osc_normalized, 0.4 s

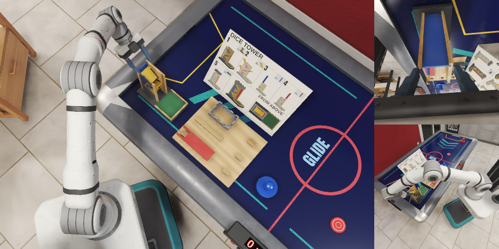R 600 -304 984, -49 -28 -82, 50 -87 0, 66. Base. Camera -57 -289 2103, 29 -10 -95, -31 -95 0

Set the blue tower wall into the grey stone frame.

[-0.007, -0.003, 0.047, -0.002, -0.006, 0.000, -0.19, 0.000, 0.000, 0.000]
